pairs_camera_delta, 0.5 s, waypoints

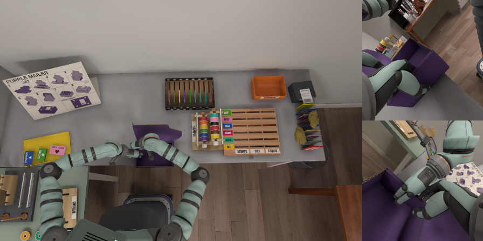R -236 150 1333, 3 22 97, -100 -8 5, 26, tips 13 20 104, 18 57 105, 3 59 105. L -257 207 1378, 4 27 96, -100 -4 5, 8, tips 13 -30 103, 15 -51 105, 5 -50 104. Base. Camera 2206, -1 -27 -96

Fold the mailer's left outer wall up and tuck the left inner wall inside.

R: position x=+6 y=-1 z=-4 rotation rx=-0.6 ry=+1.5 rz=-0.5 grip=+3 thumb thumb_x=+0 thumb_y=+0 thumb_z=+0 index index_x=+1 index_y=+7 index_z=+2 middle middle_x=+0 middle_y=-1 middle_z=+0 | L: position x=+0 y=-1 z=+2 rotation rx=-0.1 ry=+0.0 rz=+0.0 grip=-1 thumb thumb_x=+0 thumb_y=+0 thumb_z=+0 index index_x=+0 index_y=+1 index_z=+0 middle middle_x=+0 middle_y=+0 middle_z=+0 | base forward=+0 left=+0 turn_left=+0.0
